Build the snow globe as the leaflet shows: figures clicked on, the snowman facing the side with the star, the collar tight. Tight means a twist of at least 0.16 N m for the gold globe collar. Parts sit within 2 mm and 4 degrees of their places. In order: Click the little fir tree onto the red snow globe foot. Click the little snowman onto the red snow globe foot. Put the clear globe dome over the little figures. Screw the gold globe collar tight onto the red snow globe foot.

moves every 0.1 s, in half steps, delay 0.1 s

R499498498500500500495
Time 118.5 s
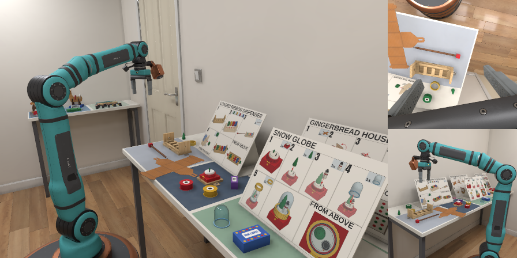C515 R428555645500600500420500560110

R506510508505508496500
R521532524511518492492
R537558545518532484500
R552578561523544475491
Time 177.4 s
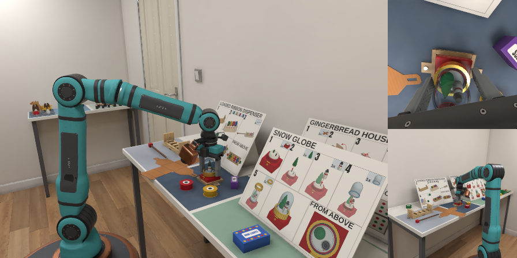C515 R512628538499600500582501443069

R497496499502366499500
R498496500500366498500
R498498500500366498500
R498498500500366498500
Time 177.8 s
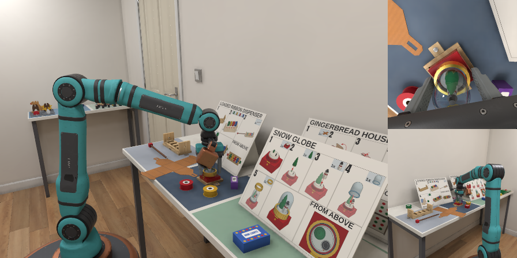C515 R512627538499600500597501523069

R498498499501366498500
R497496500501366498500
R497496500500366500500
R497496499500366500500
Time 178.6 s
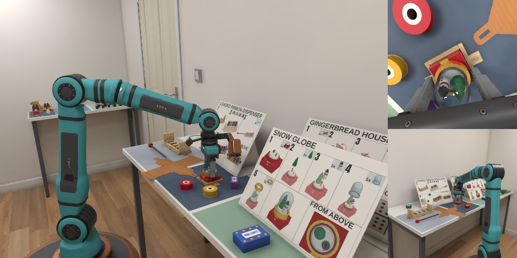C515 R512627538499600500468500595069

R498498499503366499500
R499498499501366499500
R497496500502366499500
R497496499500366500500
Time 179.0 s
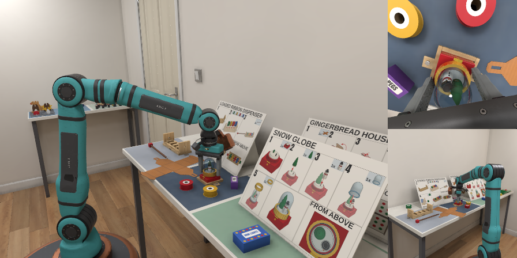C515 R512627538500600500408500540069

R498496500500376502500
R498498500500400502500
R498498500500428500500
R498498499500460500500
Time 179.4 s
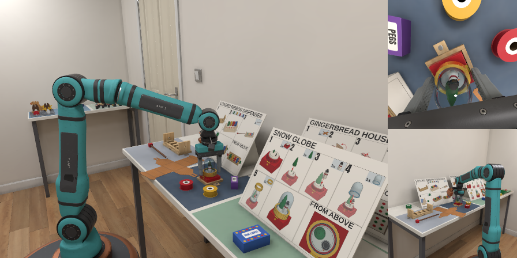C515 R512627538499600500406499465069

R497496501500482500482
R497496501500494500500
hold
hold
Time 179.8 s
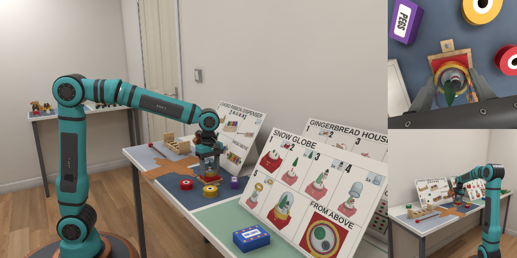C515 R512627538499600500415499448059

R498498499500518500500
R498500499500560500500
R498500499500602500500
R498500499500628500500
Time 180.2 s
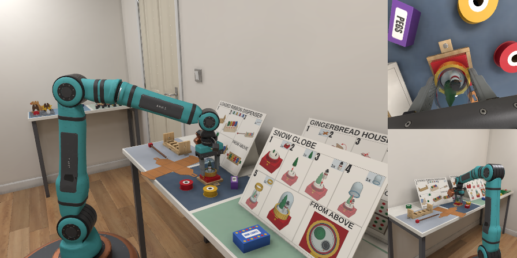C515 R512627538499600500409499459058

R498500500500634500500
R498500500500636498500
R498500500500634498500
R498500501499636498500
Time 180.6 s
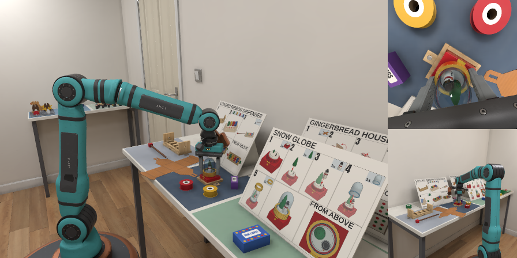C515 R512627538499600500407499537058

R497500499498634501500
R499500499500634500500
R498500499498634499500
R498500499498634499500
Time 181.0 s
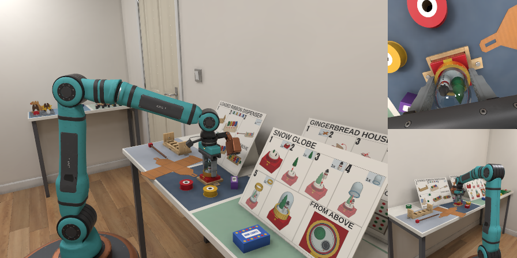C515 R512627538499600501465499594058

R498500500498636500500
R498500500498636500500
R498500501498634501500
R499500498498634501500
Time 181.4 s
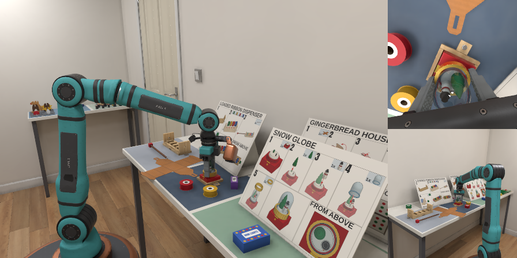C515 R512627538500600501547500588058

R499500498498634501500
R498500499499634502500
R498500499499634502500
R498500500500634502500
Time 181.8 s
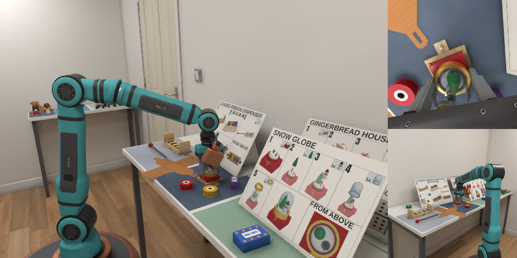C515 R512628538500600500597500524058

R498500500500636502500
R498500498500636502500
R497500499500634500500
R497500499500634500500
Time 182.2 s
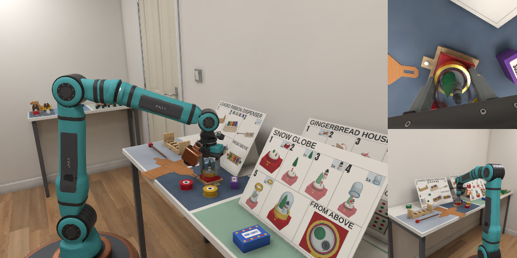C515 R512628538500600500583500444058

R497500500500616500500
R498500499501574503500
hold
R498500499502508501500
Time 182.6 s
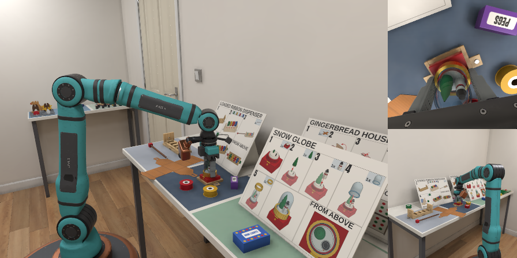C515 R512628538500600500527500404058

hold
hold
R498500500500500500510
hold
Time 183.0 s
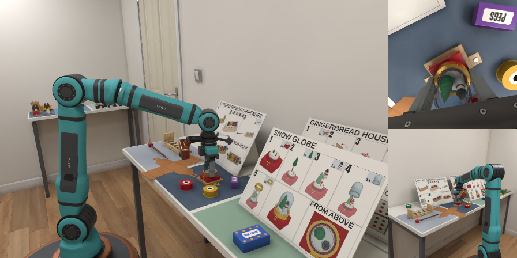C515 R512628538499600500523500403058

hold
hold
R496496499500482500500
R498496500500440500500
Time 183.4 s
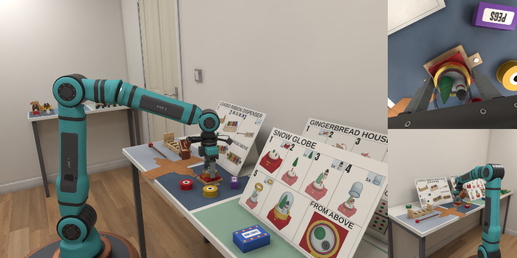C515 R512628538499600500523500403068

R498496500500400500500
R497498501503376499500
R497498501503370499500
R497498500500370500500
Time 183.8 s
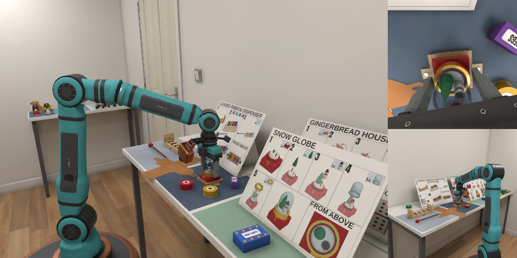C515 R512628538499600500567500425069

R497496500499370498500
R497496499499370498500
R498496499500368500500
R498498500500368500500
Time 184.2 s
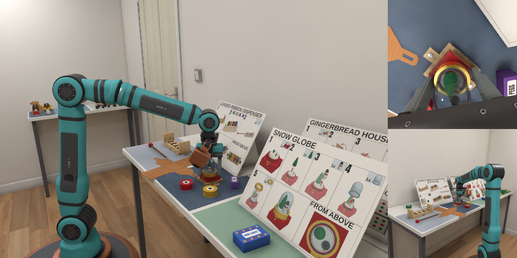C515 R512628538500600500600500497069

R498498500500368500500
R497496501501370498500
R496496499501370498500
R497496500501370499500
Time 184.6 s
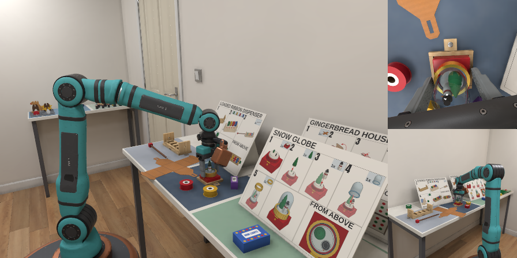C515 R512628538499600500570501571069

R497498499502370499500
R497496499500370500500
R498496498500368500500
R498496500502368500500
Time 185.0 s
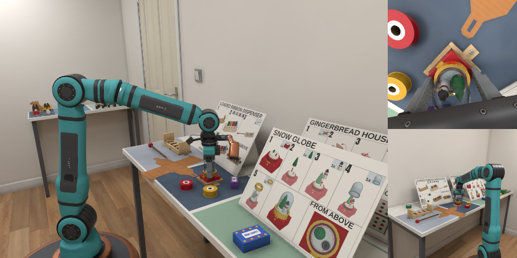C515 R512628538500600500497500600069

R498498500502370500500
R498498499502370501500
R498498499500370500500
R497496500500368500500
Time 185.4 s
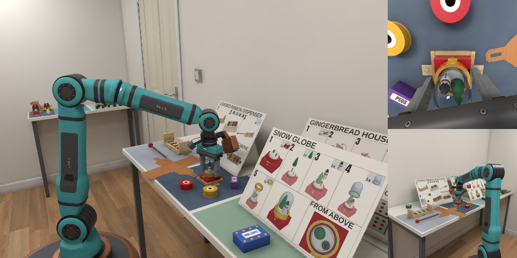C515 R512628538499600500425500566069

R497496499502368499500
R497496499503370501500
R498498498502370502500
R498498500500376500500
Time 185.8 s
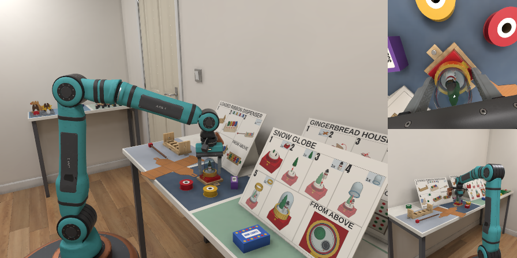C515 R512628538500600500400500491069

R498498501500396500500
R497496501500422500500
R497496500500454500500
R499496499500478500482
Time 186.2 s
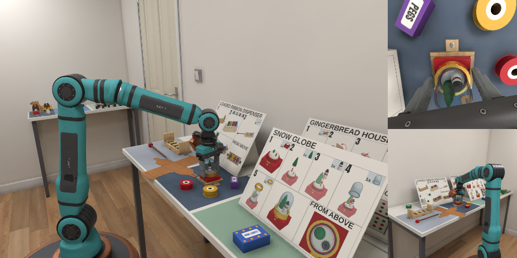C515 R512628538500600500428500431068

hold
R497498500500498500500
hold
R497498500500510500500
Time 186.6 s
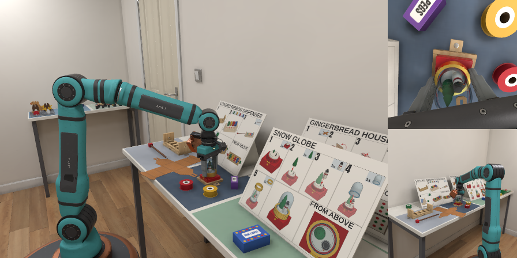C515 R512628538500600500435500424059

R497500500500550500500
R497500500500592500500
R497502500500622500500
R498502499500630500500
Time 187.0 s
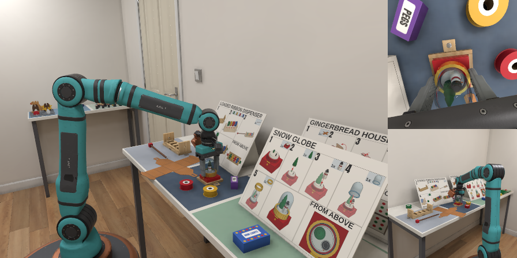C515 R512628538499600500413499451058

R498502499500632500500
R498502500500632500500
R498502500498632500500
R498502500498632500500
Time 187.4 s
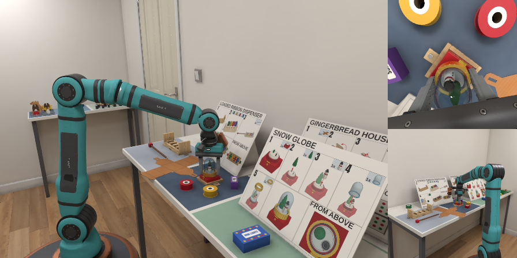C515 R512628538499600500404499530058

R498502501500632500500
R498502501500632500500
R499502499499632499500
R498502499498632499500
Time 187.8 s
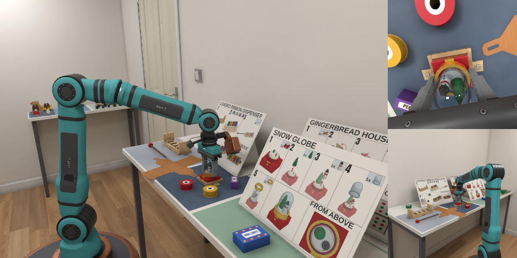C515 R512628538499600500456499590058

R498502499498632499500
R498502500498632500500
R498502500498632500500
R498502501498632501500
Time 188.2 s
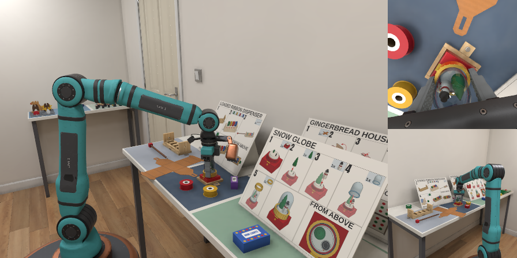C515 R512628538500600500535500594058

R499502498498632501500
R499502498498632501500
R498502499499632502500
R498502499497634501500
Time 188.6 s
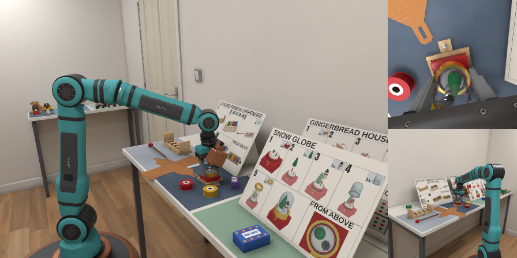C515 R512628538500600501592500539058

R498502499498634501500
R498502500500628502500
R498502500500614502500
R497500499500596500500
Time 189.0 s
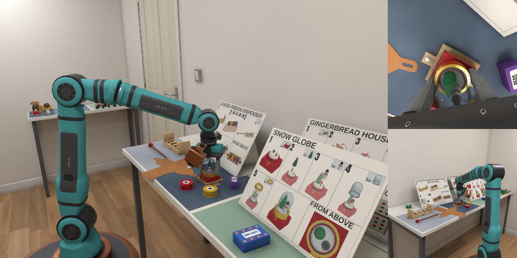C515 R512628538500600500592500460058

R497500499500578500500
R497500500500566500500
R499500499501552501500
R499500499500540500500
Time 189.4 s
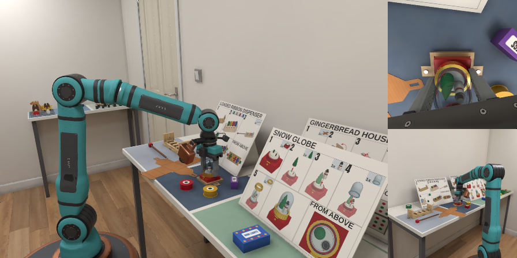C515 R512628538500600500564500423059

R498500499500526500500
hold
R498500499
hold
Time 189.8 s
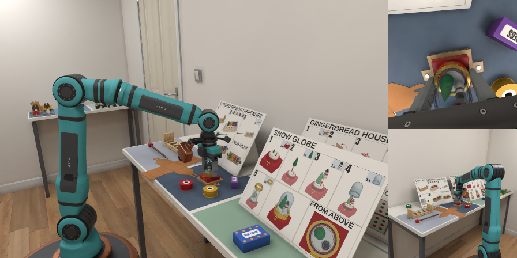C515 R512628538499600500553500415058

hold
R498500499500502500519
hold
hold
hold
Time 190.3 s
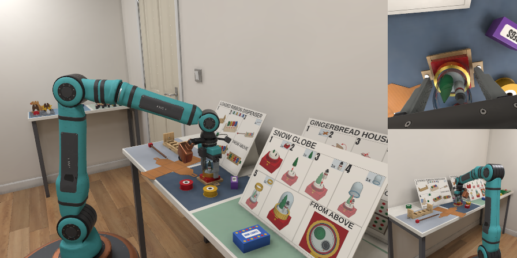C515 R512628538499600500552500415077

R498490499
R498470499
R498444499
R497416501
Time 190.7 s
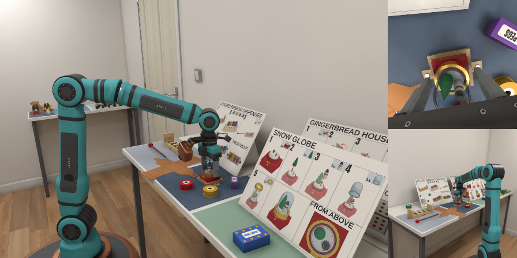C515 R512626538499600500552500415077

R497400501
R493392500
R487394499500500500508
R465404500
